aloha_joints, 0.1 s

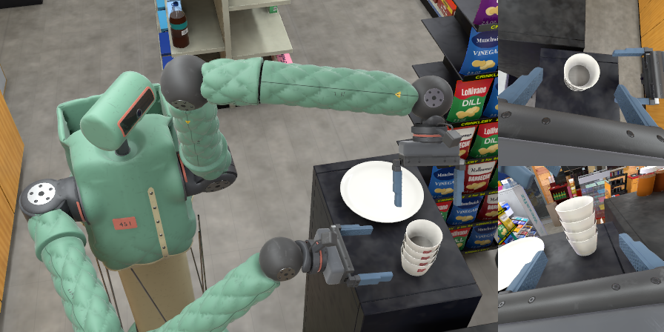R joints 85 -9 -50 86 -108 51 6, 672 467 79, 11 97 -19, 99 -11 0, 110. L joints 159 -11 114 93 63 83 -84, 646 583 175, 60 -20 -78, -29 -96 2, 110. Torso joints 832. Camera 1289 32 1101, -67 18 -72, 30 95 -3
[2.772, -0.194, 1.996, 1.627, 1.101, 1.457, -1.468, 1.00, 1.486, -0.158, -0.876, 1.504, -1.879, 0.894, 0.104, 1.00, 0.832]

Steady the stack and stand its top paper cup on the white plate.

[2.757, -0.193, 2.003, 1.646, 1.159, 1.451, -1.537, 1.00, 1.463, -0.180, -0.887, 1.485, -1.880, 0.861, 0.071, 1.00, 0.832]
